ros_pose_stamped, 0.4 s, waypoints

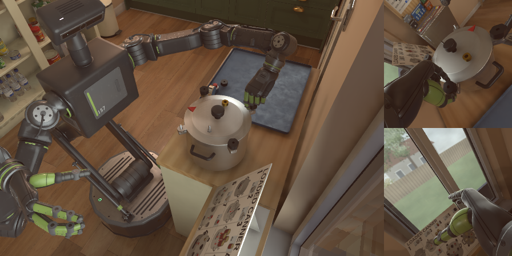R 476 -341 412, 69 68 -25, 72 -66 20, 96, tips 15 -12 123, 21 106 124, 4 106 125, -13 107 122, -28 104 102. L 548 275 195, 1 0 -100, 15 99 0, 18, tips 16 -24 124, 15 -69 126, 7 -45 62, -10 -43 56, -22 -42 51. Base. Camera 815 -396 898, -41 50 -77, 80 59 -4
right_pose: {position: {x: 0.4764, y: -0.3409, z: 0.4120}, orientation: {x: -0.695, y: -0.373, z: -0.589, w: 0.172}}
right_gripper: {position: 0.0960}
right_thumb: {thumb_x: 0.0150, thumb_y: -0.0121, thumb_z: 0.1231}
right_index: {index_x: 0.0211, index_y: 0.1057, index_z: 0.1242}
right_middle: {middle_x: 0.0040, middle_y: 0.1064, middle_z: 0.1253}
right_ring: {ring_x: -0.0125, ring_y: 0.1067, ring_z: 0.1216}
right_little: {little_x: -0.0282, little_y: 0.1044, little_z: 0.1022}
left_pose: {position: {x: 0.5479, y: 0.2753, z: 0.1950}, orientation: {x: 0.075, y: 0.997, z: -0.001, w: 0.004}}
left_gripper: {position: 0.0178}
left_thumb: {thumb_x: 0.0156, thumb_y: -0.0241, thumb_z: 0.1244}
left_index: {index_x: 0.0153, index_y: -0.0688, index_z: 0.1256}
left_middle: {middle_x: 0.0067, middle_y: -0.0449, middle_z: 0.0625}
left_ring: {ring_x: -0.0100, ring_y: -0.0427, ring_z: 0.0562}
left_little: {little_x: -0.0218, little_y: -0.0418, little_z: 0.0513}
base: {forward: 0.0000, left: 0.0000, turn_left: 0.000}

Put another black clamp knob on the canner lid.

right_pose: {position: {x: 0.4765, y: -0.3408, z: 0.4119}, orientation: {x: -0.695, y: -0.374, z: -0.590, w: 0.171}}
right_index: {index_x: 0.0211, index_y: 0.1056, index_z: 0.1243}
right_ring: {ring_x: -0.0126, ring_y: 0.1067, ring_z: 0.1216}
left_pose: {position: {x: 0.5493, y: 0.2745, z: 0.1950}, orientation: {x: 0.014, y: 1.000, z: 0.000, w: 0.001}}
left_gripper: {position: 0.0163}
left_thumb: {thumb_x: 0.0164, thumb_y: -0.0228, thumb_z: 0.1244}
left_index: {index_x: 0.0155, index_y: -0.0697, index_z: 0.1255}
left_middle: {middle_x: 0.0067, middle_y: -0.0450, middle_z: 0.0629}
left_ring: {ring_x: -0.0100, ring_y: -0.0421, ring_z: 0.0565}
left_little: {little_x: -0.0220, little_y: -0.0417, little_z: 0.0516}
base: {forward: -0.0002, left: 0.0005, turn_left: 0.000}
